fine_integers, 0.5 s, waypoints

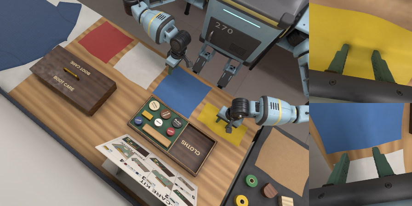R 359 -163 126, 1 0 -100, 100 -6 1, 45. L 418 204 14, -1 1 -100, -2 -100 -1, 45. Base. Camera 926 45 969, -37 -19 -91, -56 82 6
35926,-16312,12636,22844,21506,152,4489,41791,20351,1360,-31343,341,105,4467,0,0,0

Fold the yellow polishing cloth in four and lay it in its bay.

35967,-16305,12607,22845,21509,144,4489,41710,20405,1052,-31369,340,95,4101,0,-2,-1
